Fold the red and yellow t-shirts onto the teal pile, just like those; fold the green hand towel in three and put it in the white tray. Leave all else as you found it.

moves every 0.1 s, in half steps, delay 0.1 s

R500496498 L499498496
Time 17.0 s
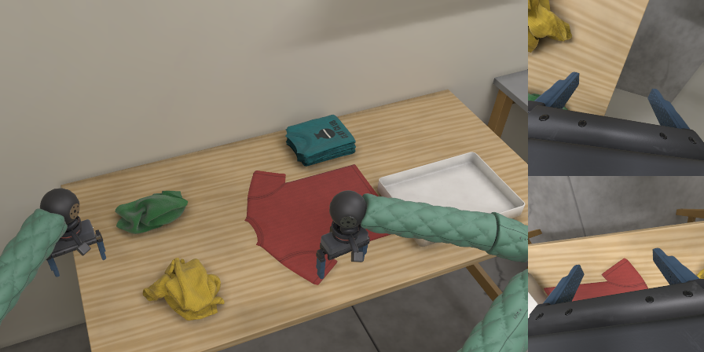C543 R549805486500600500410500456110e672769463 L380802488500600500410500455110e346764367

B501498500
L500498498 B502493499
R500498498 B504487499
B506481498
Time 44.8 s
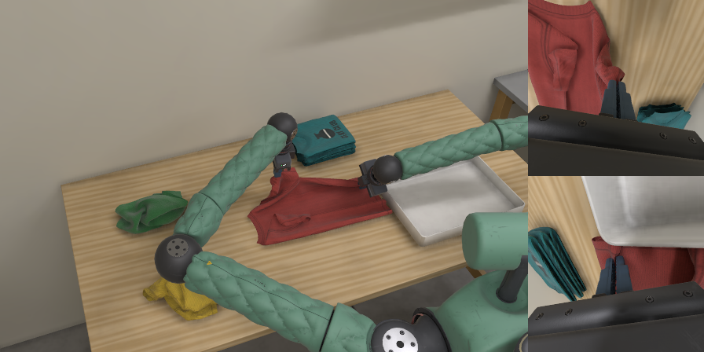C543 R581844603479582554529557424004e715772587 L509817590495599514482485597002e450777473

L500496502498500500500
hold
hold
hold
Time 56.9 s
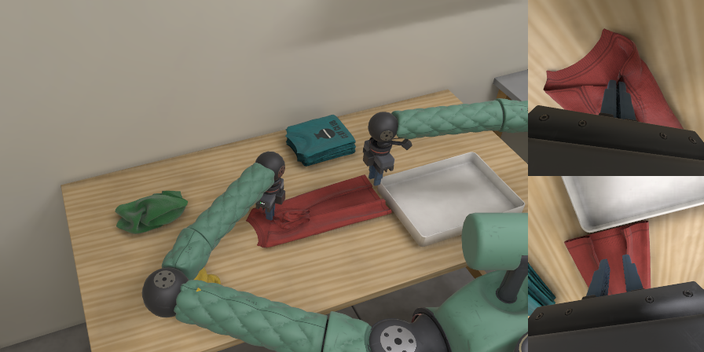C543 R587823586500600500535500406022e714763586 L504843566500600500542500591003e443789456

hold
L502496498500498500500
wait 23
L502496498500500502528
L502492498
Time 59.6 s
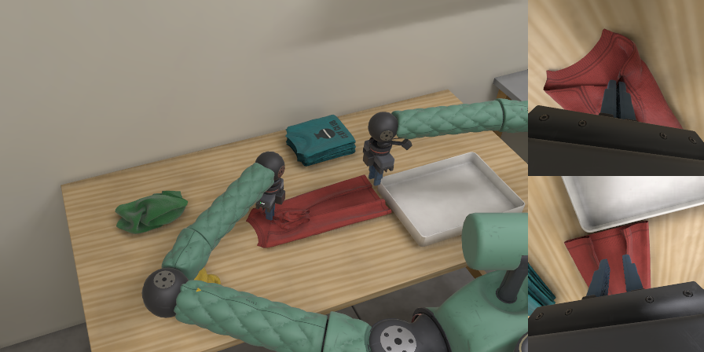C543 R587823586500600500535500406022e714763586 L504843566500600500541500591003e443789455

L501482496
L503468495
L510450498e505482513
L519436504e509474525
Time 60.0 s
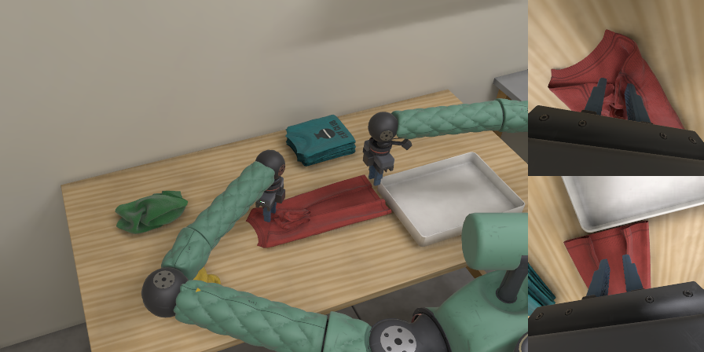C543 R587823586500600500535500406022e714763586 L504839565500600500541500591031e443787455

L531434512e514474538
L541442518
L549454526
R502498498 L553464529
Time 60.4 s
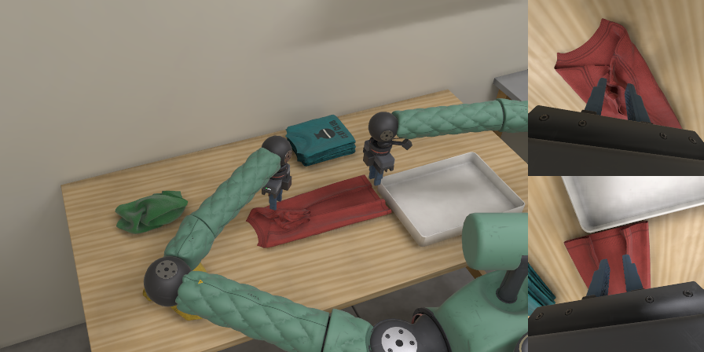C543 R587823586500600500535500406022e714763586 L512825569500600500541500591031e446782462

L559472534
L559478534e531488565
L556484531
L547488527
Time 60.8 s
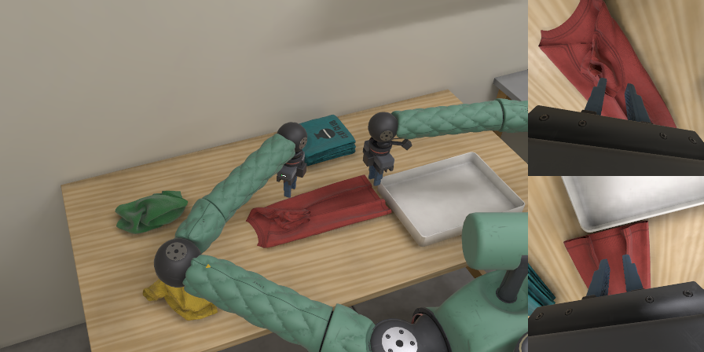C543 R587823586500600500535500406022e713763586 L523821576500600500541500591031e451778474

L535494521
L524496515
L514496507
L506496501500500500500
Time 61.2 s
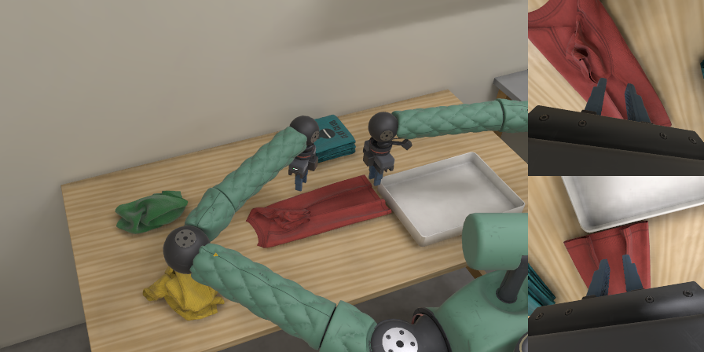C543 R587823586500600500535500406022e713763586 L529821580500600500541500591031e454778480

hold
hold
L495498485500494500500
L489502468500486500500
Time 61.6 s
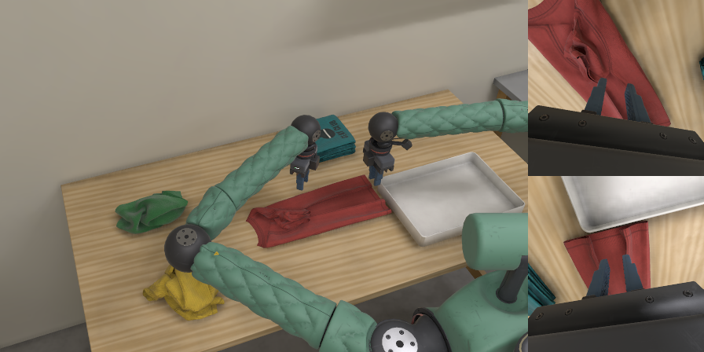C543 R587823586500600500535500406022e714763586 L529821578500600500538500593031e454778479

L481508451500480500500
L479518443500474500500e476510454
L480528445500472500500
L483534452500470500500
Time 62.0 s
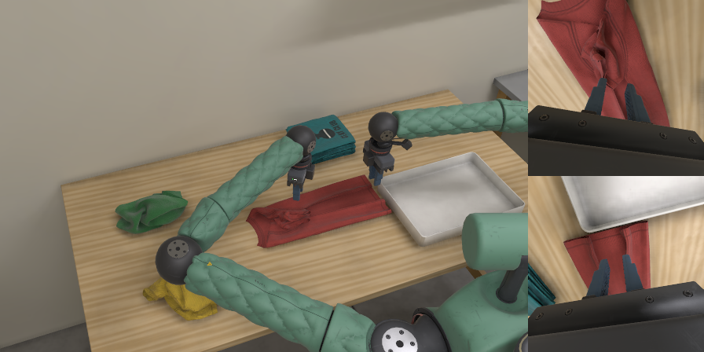C543 R587823586500600500535500406022e714763586 L525825568500600500522500597031e448780469

L488542462500472498500
L492546471500472498500
L498550480498480500500
L501550485498486500500
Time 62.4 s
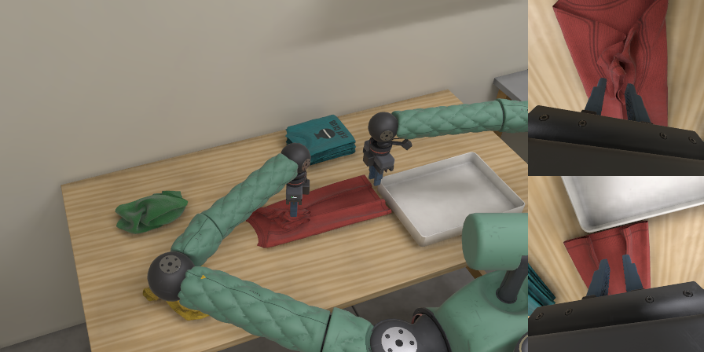C543 R587823586500600500535500406022e714763586 L522837562500600499503500600031e445785462

L502542491500492500500
L501528496500494500500e501508504
L502512498e501502506
Le502508508
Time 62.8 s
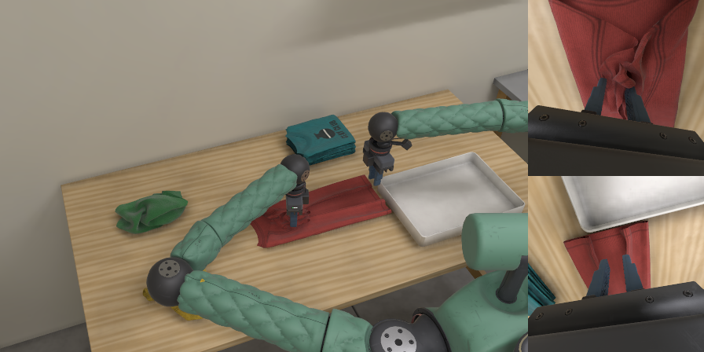C543 R587823586500600500535500406022e714763586 L522842561501600499498501600031e445787461

hold
hold
L502498498500500502470
hold
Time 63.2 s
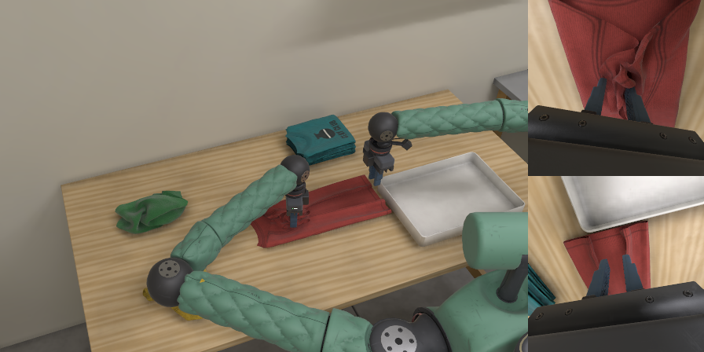C543 R587823586500600500535500406022e714763586 L522842561500600499498501600031e445787461

hold
hold
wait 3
L503496497
hold
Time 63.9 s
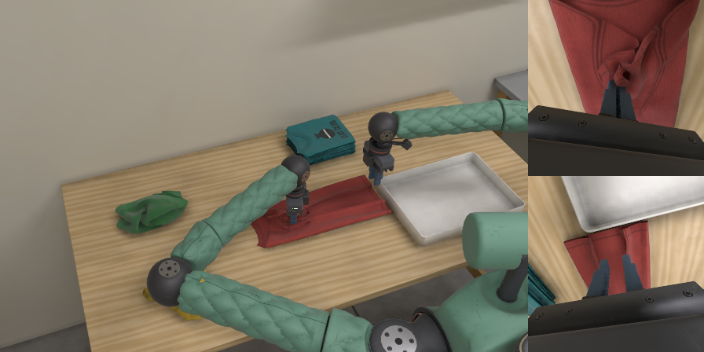C543 R587823586500600500535500406022e714763586 L522842561500600499499501600003e445787461

L503496497
L503496495
hold
hold
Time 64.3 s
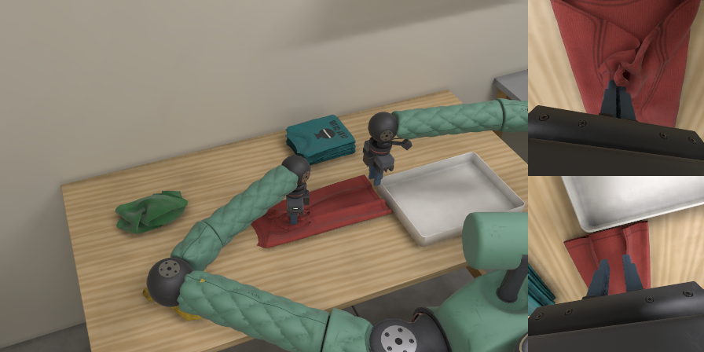C543 R587823586500600500535500406022e714763586 L522842560500600500499500600003e445787461

L503498497
hold
hold
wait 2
L503494495507498503500
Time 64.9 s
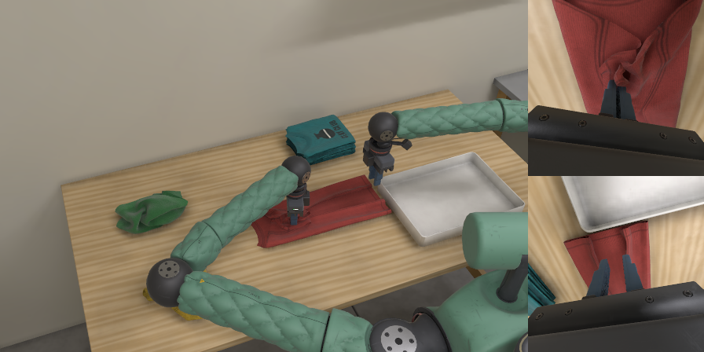C543 R587823586500600500535500406022e714763586 L523842560500600499499501600003e445787461

L504490491515496503500
L505488487524494505500
L507490484529492510500
L506492482531490512500
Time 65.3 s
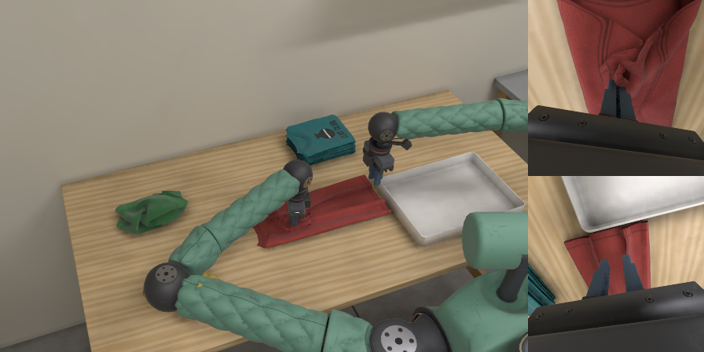C543 R587823586500600500535500406022e714763586 L523841558497599512495488599003e443787455

L508494482531490510500e492504471
L506498482531490510500e492506471
L506502482530490508500e492512471
L506504482528492506500
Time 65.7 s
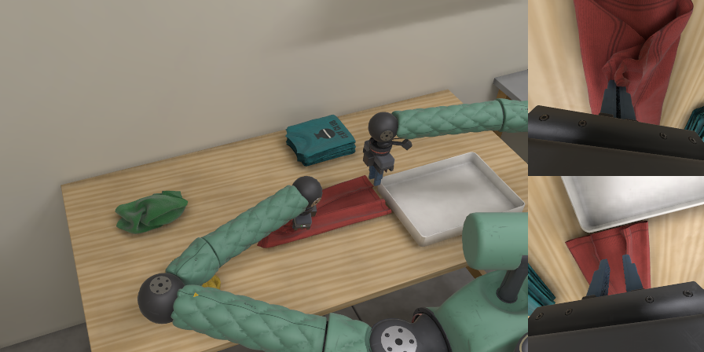C543 R587823586500600500535500406022e714763586 L524841555487593534490465593003e440788447

L505504485526494507500
L503506487520494506500
L504504491515496503500
hold
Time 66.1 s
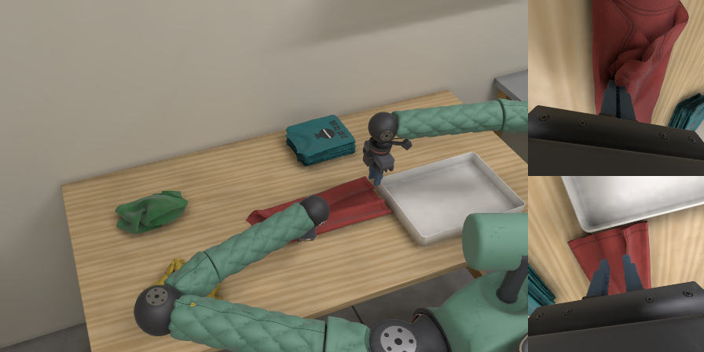C543 R587823586500600500535500406022e714763586 L524842552482586548487449585003e439791443

hold
hold
L499474506492500500500
L495450515485498497500
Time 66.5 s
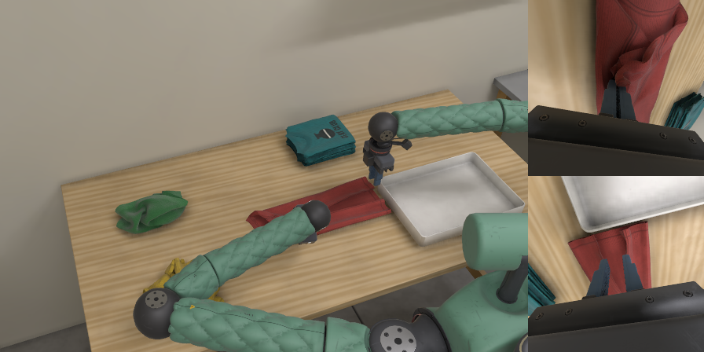C543 R587823586500600500535500406022e714763586 L524841552482586548487449585003e439791443

L491432533478498493500
L486428546474500491500
L483430561473500490500e520464563
L479436570475498489500e523464567
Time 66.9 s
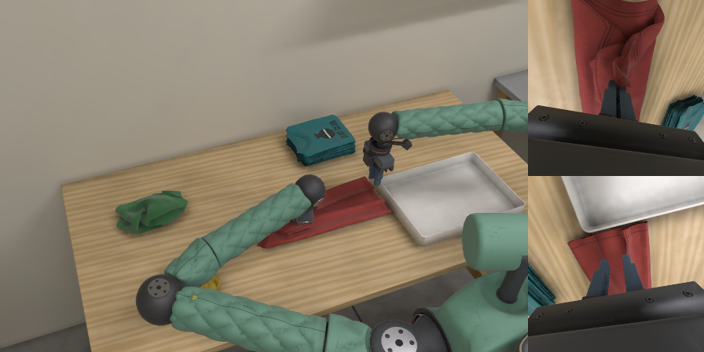C543 R587823586500600500535500406022e714763586 L522829559487593534484464592003e442783452

L475442583476500491500
L474456588476500491500
L472472588476500491500
L473484584478500493500
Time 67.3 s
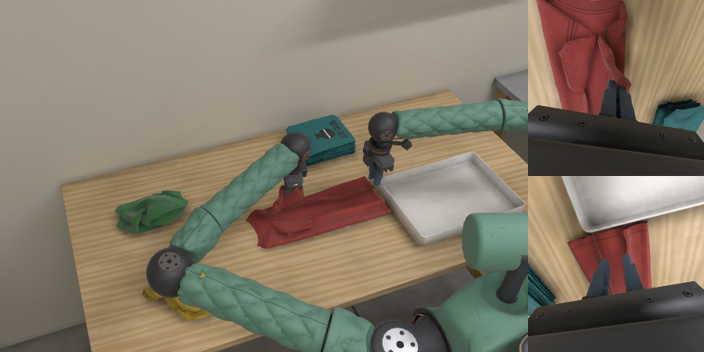C543 R587823586500600500535500406022e713763586 L516819578494599516482484597003e448778468

L477494575483500496500e538500578
L481502564487500497500e532500563
L488504539
L495502515
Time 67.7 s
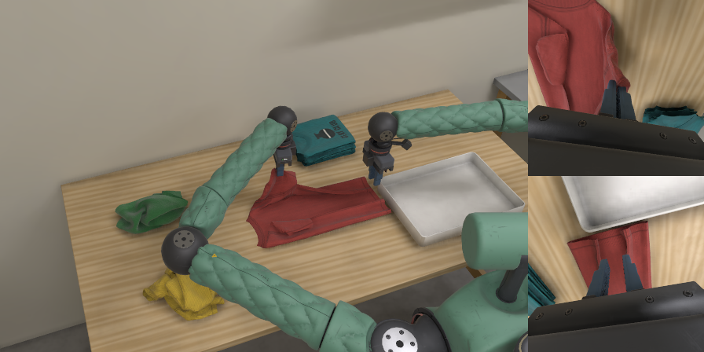C543 R587823586500600500535500406022e713763586 L511818593498600503481497598003e454777480

L504498489507500503500
L512498469513500503500
L518506451518500506500
L522518442523500509500
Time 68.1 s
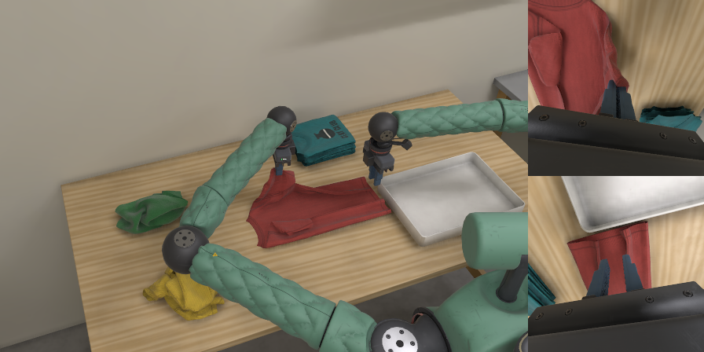C543 R587823586500600500535500406022e714763586 L512819590496599509482490598003e451778474

L525530435525500511500e474516446
L524538433526500509500
L522544434526500509500
L521550436524500509500
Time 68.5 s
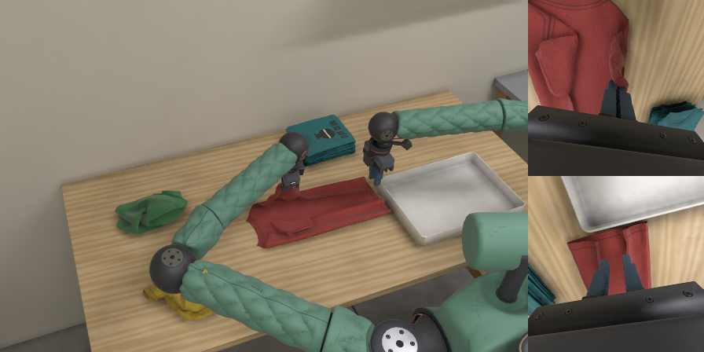C543 R587823586500600500535500406022e714763586 L517826576489595528483470594003e445782460

L520550442523500509500
L518548449523500509500
L514544460518500506500
L510534471513500505500
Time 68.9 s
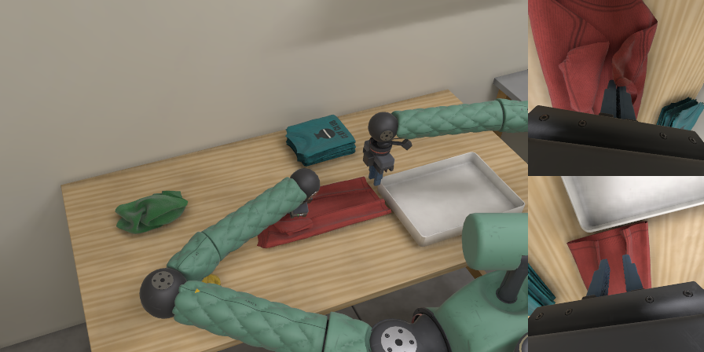C543 R587823586500600500535500406022e714763586 L520838565483588544486454587003e441789450

L508522482509500504500
L506510489507500503500
L503504495
hold
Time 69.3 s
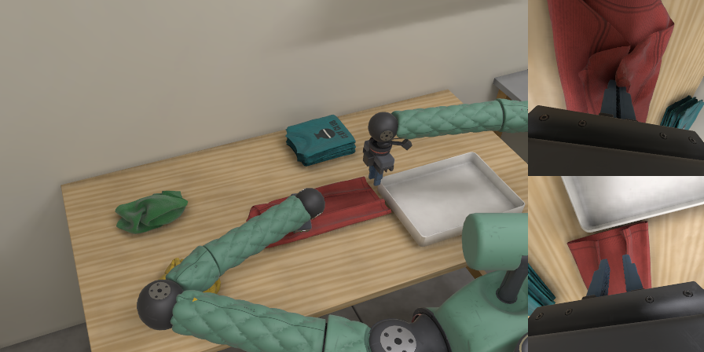C543 R587823586500600500535500406022e714763586 L521843561481585549487448584003e440791447

L502496500
hold
R502496500500500500508 L502496500500500500527
hold
hold
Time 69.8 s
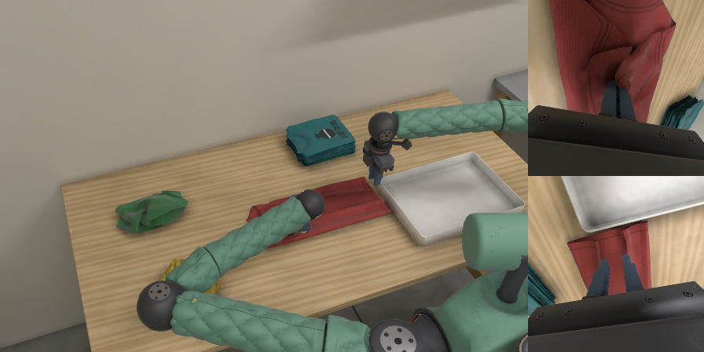C543 R587823586500600500535500406022e713763586 L521842561481585549486448584012e440791447

R503498497
L503498497
R503498497500506502500 L505496493494500499500e502494510
R505496493500516502500 L508492488489502496500e505486511
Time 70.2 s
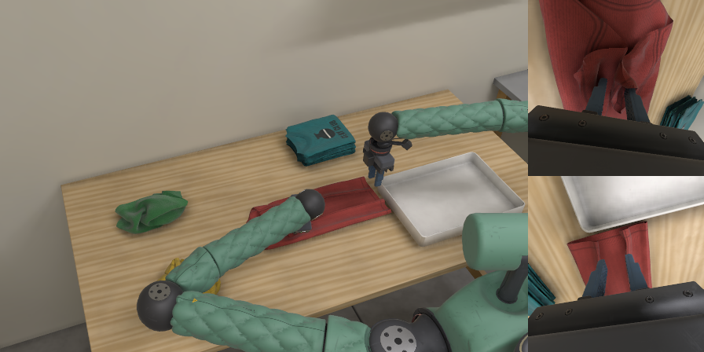C543 R587823586500600500535500406030e714763586 L521842561481585549486448584029e440791448

R508496488500526500500 L508480490483506496500e505482515
R507498484498530500500 L508468492477510497500
R506500482498534500500e496494501 L511458495475512497500
R508502480500536500500 L514456497475516497500
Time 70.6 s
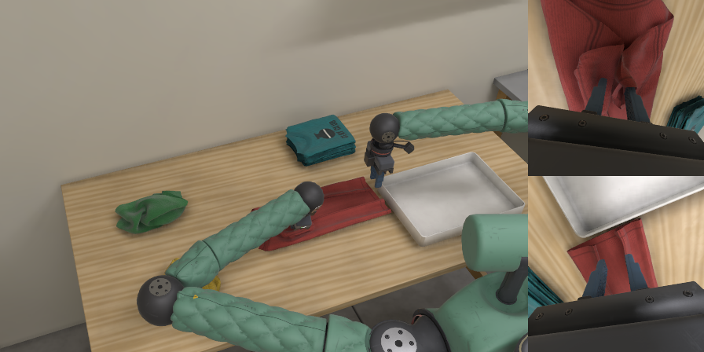C543 R588823584500600500516500401030e715762585 L522838559486592538490461591030e441785451

R508500482500536500500 L516462500477520497500
R508500482500536500500 L517474502479522498500
R507500484500534500500 L521482512484524500500
R507500486500534500500 L525484521488526501500
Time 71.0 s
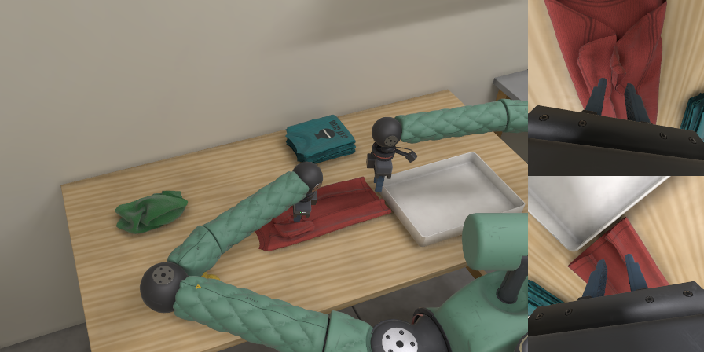C543 R589824580500600500490500401030e715760585 L525832560492597524503476597030e444782457

R507502486500534500500 L531484530490530500500
R507502486500536502500e498496498 L537486537490530500500
R507502486500534502500 L540488542488528501500
R507500486500536500500 L543488548488530501500
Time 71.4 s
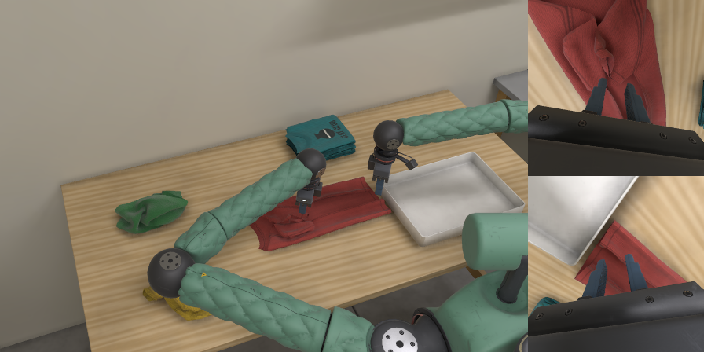C543 R590825577500600500464500407030e717759584 L532829567496598517524485596030e448780469

R508500488500536500500 L548488551490530500500
R506502489500534500500 L548492551490528500500e542494579
R506502489500534500500 L552492550490528500500
R504504491500534500500 L552492550490530500500
